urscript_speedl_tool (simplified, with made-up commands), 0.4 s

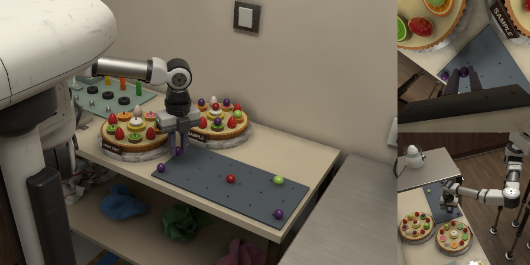R -39 675 1040, 0 100 0, 89 0 45, 22. Base. Camera 729, 1 51 86, 100 -3 0

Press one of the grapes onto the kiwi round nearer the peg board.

speedl(in_tool([0.105, -0.083, -0.165, 0.00, 0.00, 0.00]), a=5)
rq_move(232)
set_base([0.000, 0.000, 0.000])
